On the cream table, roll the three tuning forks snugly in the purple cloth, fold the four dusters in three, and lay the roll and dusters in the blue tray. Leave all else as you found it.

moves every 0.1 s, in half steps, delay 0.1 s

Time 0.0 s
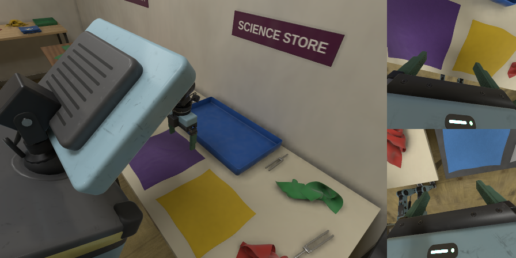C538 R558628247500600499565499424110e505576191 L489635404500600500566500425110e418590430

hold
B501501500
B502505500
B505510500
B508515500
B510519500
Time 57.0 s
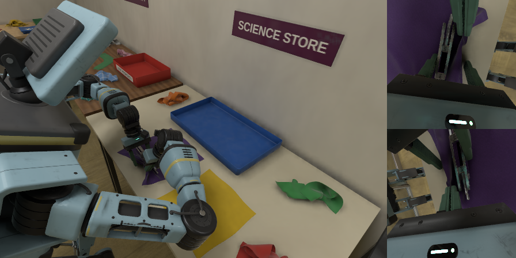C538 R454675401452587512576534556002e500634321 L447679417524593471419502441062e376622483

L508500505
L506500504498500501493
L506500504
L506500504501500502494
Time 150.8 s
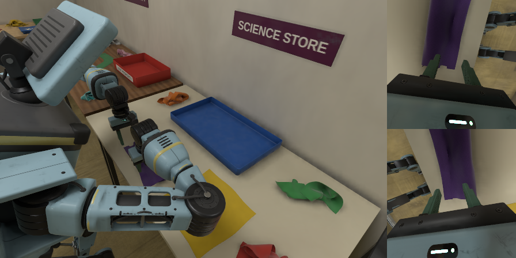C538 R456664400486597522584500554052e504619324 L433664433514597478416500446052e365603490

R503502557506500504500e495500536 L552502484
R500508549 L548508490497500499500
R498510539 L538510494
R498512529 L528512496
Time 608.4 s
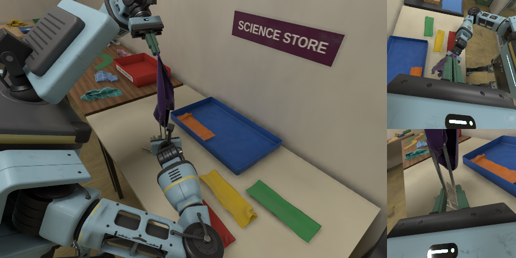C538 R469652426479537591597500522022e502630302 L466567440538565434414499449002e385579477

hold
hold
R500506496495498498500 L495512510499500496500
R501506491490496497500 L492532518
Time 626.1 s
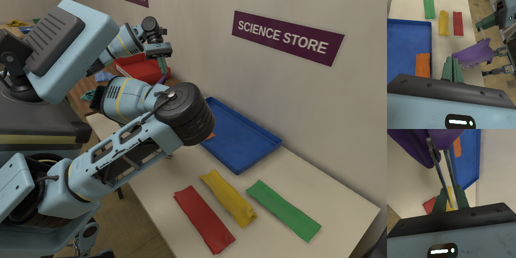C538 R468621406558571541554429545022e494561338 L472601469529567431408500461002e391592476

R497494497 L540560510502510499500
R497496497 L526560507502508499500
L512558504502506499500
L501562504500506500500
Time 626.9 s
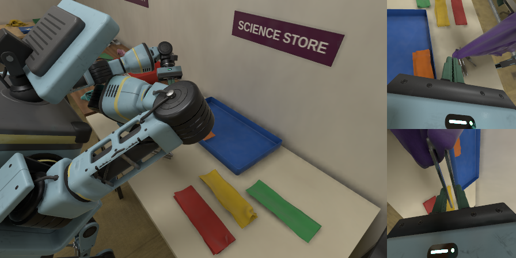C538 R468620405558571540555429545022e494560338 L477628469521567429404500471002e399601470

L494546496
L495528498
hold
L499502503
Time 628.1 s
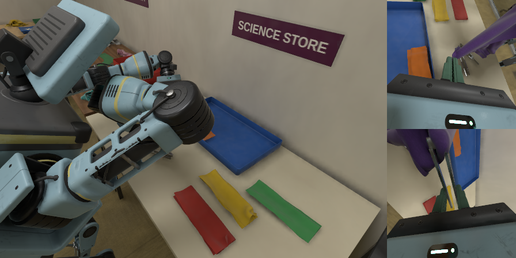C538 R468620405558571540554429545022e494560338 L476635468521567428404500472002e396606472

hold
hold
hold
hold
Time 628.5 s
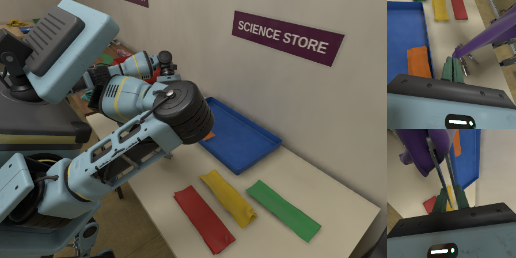C538 R468620405558571540554429545022e494560338 L476635468521567428404500472002e396606472

hold
hold
hold
hold
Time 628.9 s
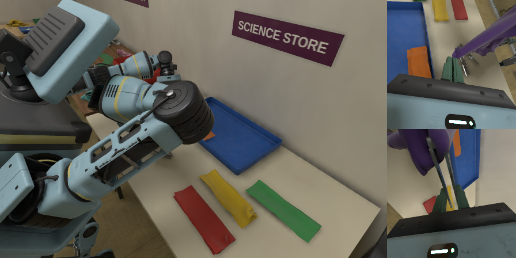C538 R468620405558571540554429545022e494560338 L476635468521567428404500472002e396606472

hold
hold
hold
hold
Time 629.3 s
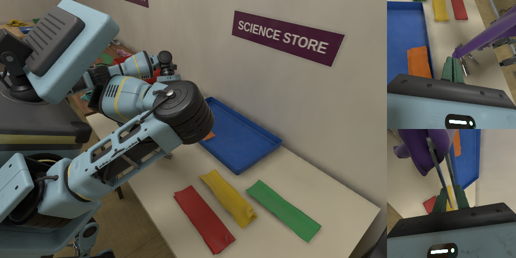C538 R468620405558571540554429545022e494560338 L476635468521567428404500472002e396606472

hold
hold
hold
hold
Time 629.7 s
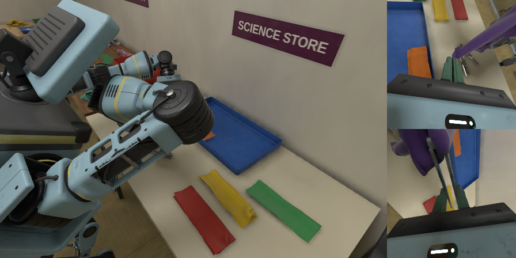C538 R468620405558571540554429545022e494560338 L476635468521567428404500472002e396606472

hold
hold
hold
hold
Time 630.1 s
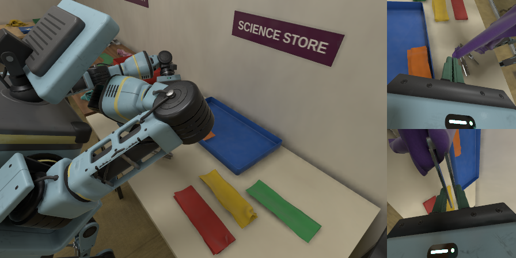C538 R468620405558571540554429545022e494560338 L476635468521567428404500472002e396606472

hold
hold
hold
hold
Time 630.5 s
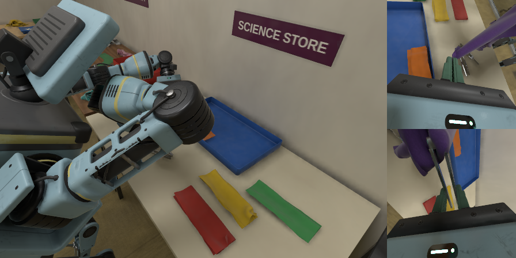C538 R468620405558571540554429545022e494560338 L476635468521567428404500472002e396606472

hold
hold
hold
hold
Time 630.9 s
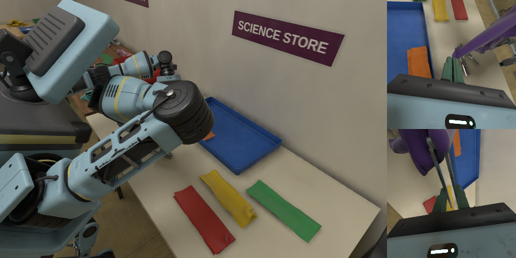C538 R468620405558571540554429545022e494560338 L476635468521567428404500472002e396606472

hold
hold
hold
hold
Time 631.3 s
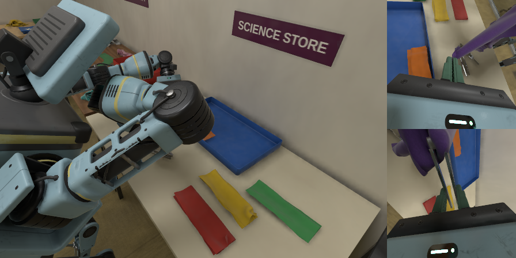C538 R468620405558571540554429545022e494560338 L476635468521567428404500472002e396606472

hold
hold
hold
hold
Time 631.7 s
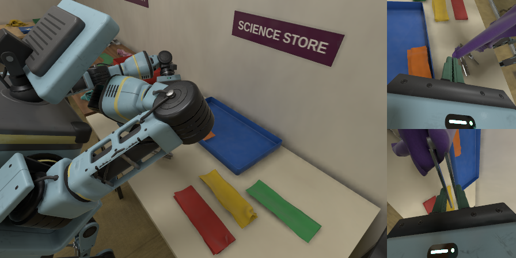C538 R468620405558571540554429545022e494560338 L476635468521567428404500472002e396606472

hold
hold
hold
hold
hold
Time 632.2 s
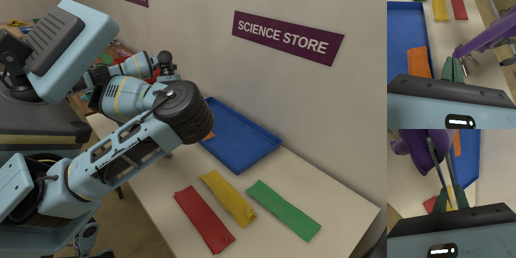C538 R468620405558571540554429545022e494560338 L476635468521567428404500472002e396606472

hold
hold
hold
hold
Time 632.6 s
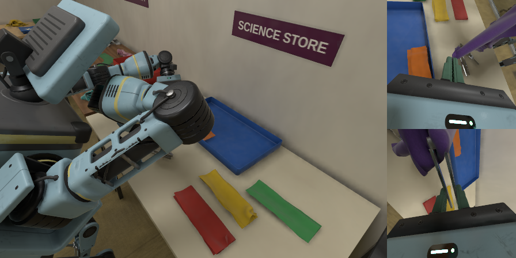C538 R468620405558571540554429545022e494560338 L476635468521567428404500472002e396606472

hold
hold
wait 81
R496500500500502506500 L496494501
R494502502497508510500e496496506 L493490498
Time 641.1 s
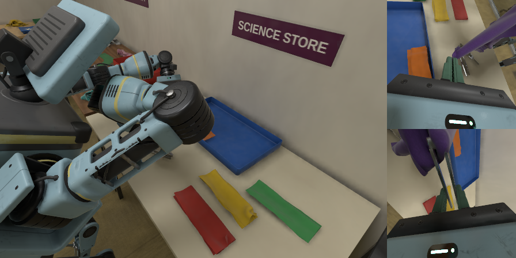C538 R468620405558571540555430545022e494561338 L476635468521567428404500472002e396606472

R495504504494514513500 L490486497500498500500
R495504504495518515500 L488484496500496500500
R495506504494520517500 L485482495500496500500
R495506504493520520500 L484480493
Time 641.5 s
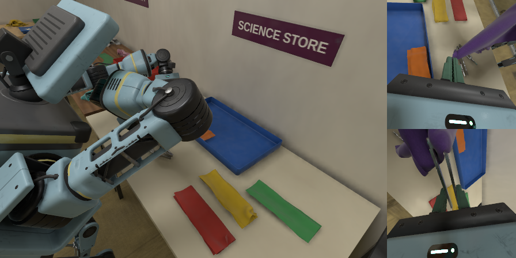C538 R467621406555578530566437541022e493561341 L474632467522567429405500470002e391607476

R497506503493522520500 L484480493500498500500
R498506505493524520500 L483480496500496500500
R496508506491526521500 L483482496500496500500
R494508507491526521500 L483482496
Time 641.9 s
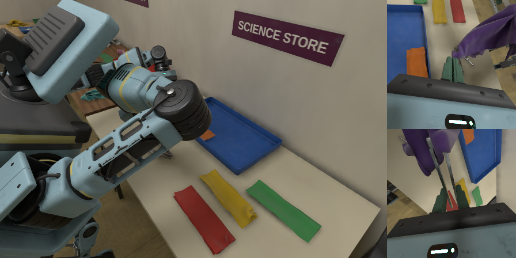C538 R466623407546587517581451532022e493563344 L470628466524567430405501468002e386608480

R495506504493526520500 L483482496498498501500
R495506504493526522500 L483482496498496501500
R496504506492526523500e499508509 L484486498500496500500
R496504506493524520500 L485488499500498500500
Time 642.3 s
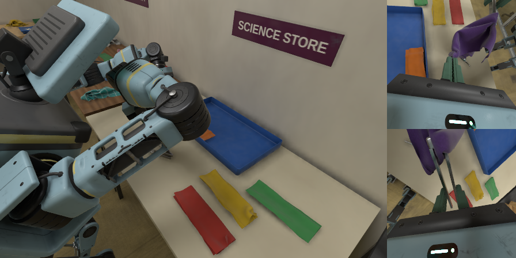C538 R465625408533594503593467517022e493566347 L467624465526567431406500465002e381608483

R495504504498526516500 L485490501500498500500
R495504504501528513500 L486490503500496500500
R495504504502530510500 L487490505
R493502505502530510500 L486490508500498500500
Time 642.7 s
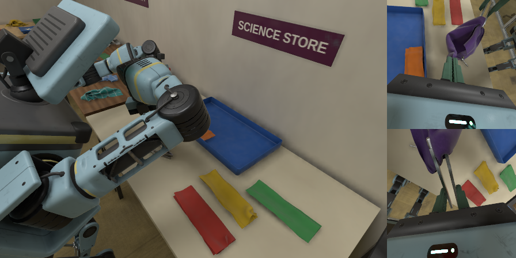C538 R464626409521598494598479496022e494568348 L463621466528567431407500463002e378608484

R495502504502530510500 L484490508500498500500
R495502504502532510500 L482492509500496500500
R495504504502532510500 L483492511500496500500
R493502505502530512500e503502497 L485492510500496500500
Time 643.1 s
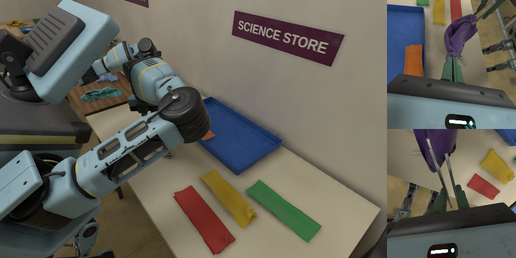C538 R463626410513599492596485476022e494569348 L460620468529567432408501461002e374608486

R495502504502530512500e504502494 L484492508
R495502504502532510500 L485494506500498500500
R493504505502532510500 L485496506500496500500
R493502505504530509500 L487496505
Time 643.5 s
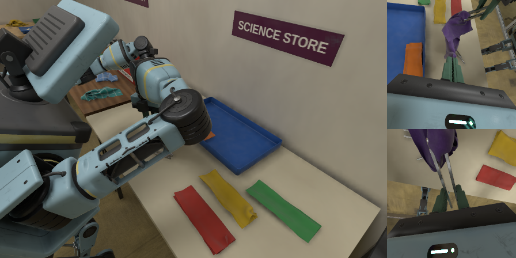C538 R461627411503600491588493454022e495570347 L457618469531568433409501459002e370608488

R495502504504530509500 L489496500498496501500
R494502502502532510500 L492498497
R493502503500532506500e500496496 L492500495500498500500
R493502503501532502500e497492499 L491502493500496500500
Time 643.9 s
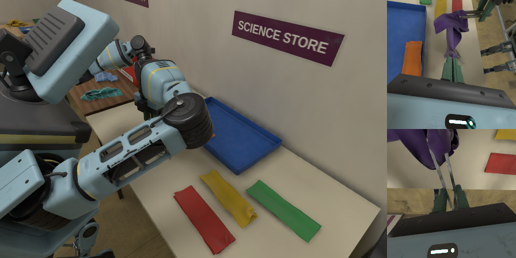C538 R460628411494600493575500434022e496571346 L455618469532567433410500456002e367609488

R491502504500534500500e497492499 L488502492500496500500
R493504503498534501500e496494501 L488502492500496500500
R493504503499534503500e497494499 L488502490e479500506
R493502503501534502500 L488504490500498500500
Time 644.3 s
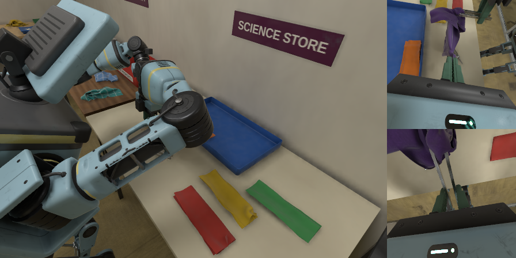C538 R458629412491599494557500418022e495570346 L453618467534567435411500454002e363609490

R493502503500534500500 L488502490500496500500
R493504503500534500500 L486504491
R493504503499534503500 L486504491500496500500
R494502502499534503500 L488506492500496500500
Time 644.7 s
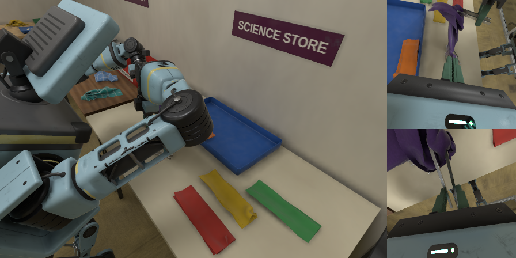C538 R456629413489599497533500405022e495569346 L450619465536567436413500451002e359610491

R496502501498532501500 L489504494500496500500
R496504501500532500500 L489504494500496500500
R496504500500534500500e497490497 L490504495500496500500
R497504499498536501500 L490506495500496500500
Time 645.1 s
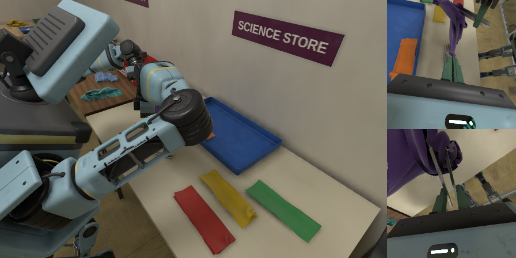C538 R455630414487599499511501401022e495568345 L448620463538567436414500449002e355612491

R497504499498538501500 L490506495501496502500
R497506499498538501500 L490508497501496502500
R499506498498540501500e497486493 L490508497500494500500
R499506496498540501500 L492508497502494499500
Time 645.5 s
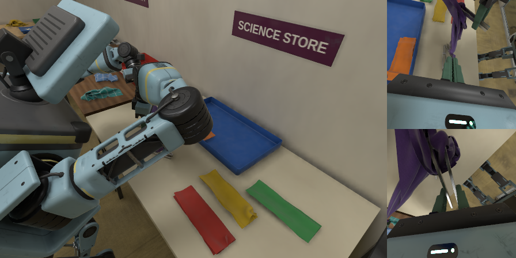C538 R453631414486599502490501401022e494566345 L447622460540567437415500447002e352613491

R499506496498538501500 L493508498503494501500
R500506496498536501500 L495508498
R503504497498534501500 L496508500501496502500
R502504495498530501500 L494506502500494500500
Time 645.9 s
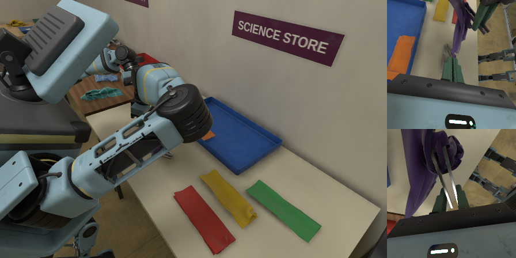C538 R452632415486599506464501407022e494565344 L446624458542567438417500444002e351614491

R500504496497524499500 L495504504
R502504495497520499500 L496504506503496501500
L497502508
R506502493497508499500
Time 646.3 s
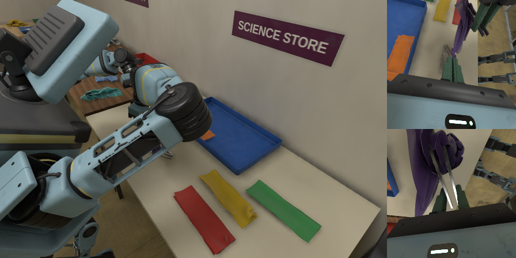C538 R452632415487599508454501411022e494564344 L446625457543567439419500442002e350615491

hold
L495498510
hold
hold
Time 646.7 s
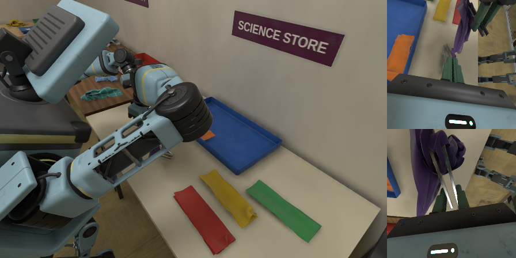C538 R452632415487599508453501412022e494564344 L446625457543567439419500442002e349614491

hold
hold
hold
hold
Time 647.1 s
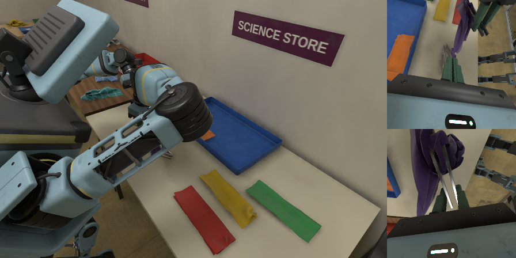C538 R452632415487599508453501412022e494564344 L446625457543567439419500442002e349615491

hold
hold
hold
hold
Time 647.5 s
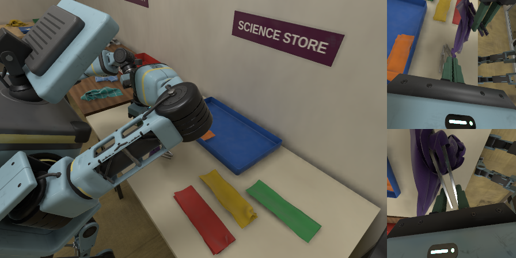C538 R452632415487599508453501412022e494564344 L446625457543567439419500442002e349615491

hold
hold
hold
hold
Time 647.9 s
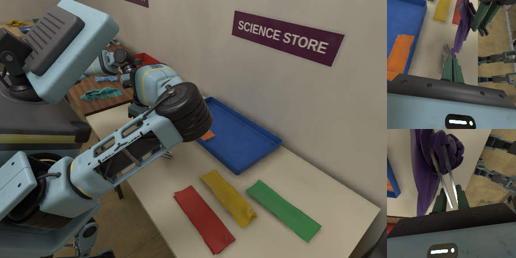C538 R452632415487599508453501412022e494564344 L446625457543567439419500442002e349615491

hold
hold
hold
hold
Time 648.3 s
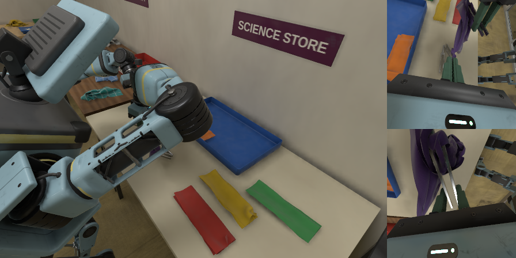C538 R452632415487599508453501412022e494564344 L446625457543567439419500442002e349615491

hold
hold
hold
hold
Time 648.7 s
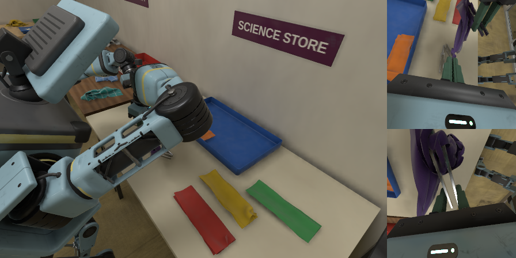C538 R452632415487599508453501412022e494564344 L446625457543567439419500442002e349615491

hold
hold
hold
hold
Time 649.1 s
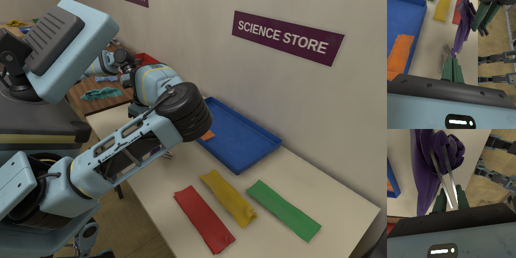C538 R452632415487599508453501412022e494564344 L446625457543567439419500442002e349615491

hold
hold
hold
hold
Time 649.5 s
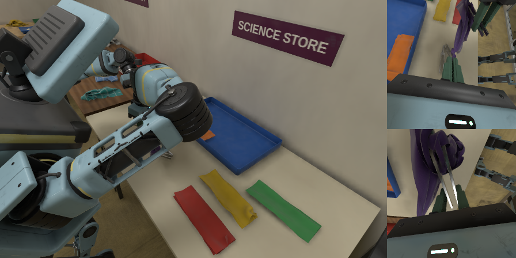C538 R452632415487599508453501412022e494564344 L446625457543567439419500442002e349615491

hold
hold
hold
hold
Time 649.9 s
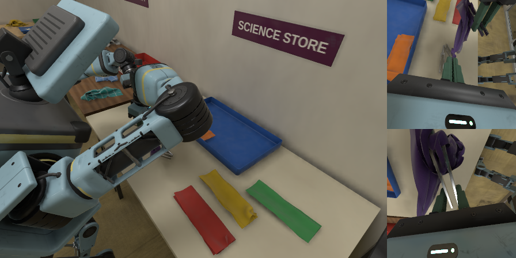C538 R452632415487599508453501412022e494564344 L446625457543567439419500442002e349615491

hold
hold
hold
hold
hold
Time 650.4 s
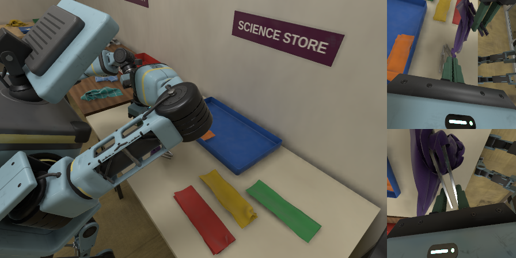C538 R452632415487599508453501412022e494564344 L446625457543567439419500442002e349615491

hold
hold
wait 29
L503498507
L507498502
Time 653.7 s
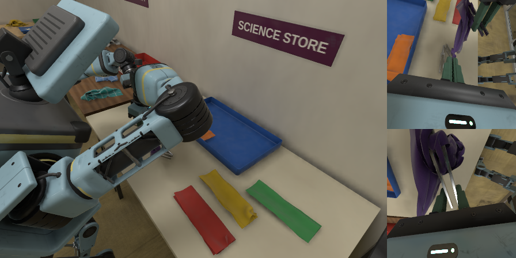C538 R452632415487599508453501412022e494564344 L446625457543567439419500442002e350615491

L512498498
L513496495
L515496494
L517498494
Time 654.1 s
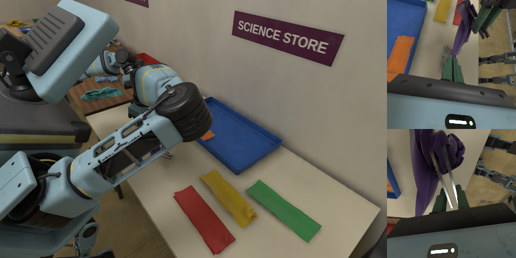C538 R452632415487599508452501412022e494564343 L449625455543567440419500442002e353614491

L515498494
R501500497 L511498496
hold
hold
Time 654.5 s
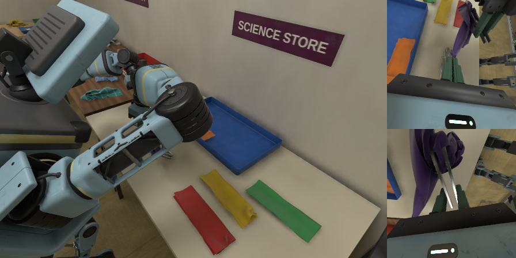C538 R452632415487599508451500413022e494564343 L451625453543567440419500441002e356614491

hold
hold
hold
hold
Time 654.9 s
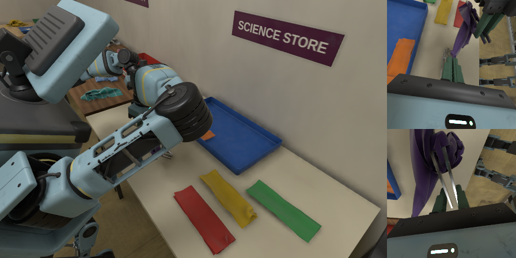C538 R452632415487599508451500413022e494564343 L451625453543567440419500441002e356614491

hold
R496512501 L498504501
R490524506e493502516 L497508497
R486534508498502501500e493506522 L497514497e494502502
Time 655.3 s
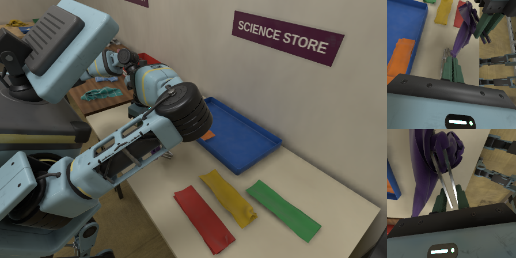C538 R452634415487599508452500413022e493564345 L451625453543567440419500441002e355615491

R484536508e495510521 L495516498e492502501
R484542508500502500500 L496516495e489506500
R483546506 L495520493e491508499
R485546506500502500500 L495522493
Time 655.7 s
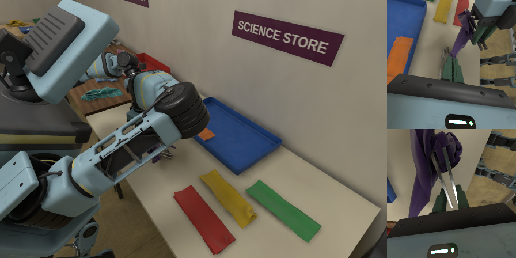C538 R448643417487599507450500413022e492567350 L450629452544567440419500441002e353616491

R486546503 L495522491
R488546502500502500500 L495522491
R489546500500504500500 L493524492
R495544498 L493526492
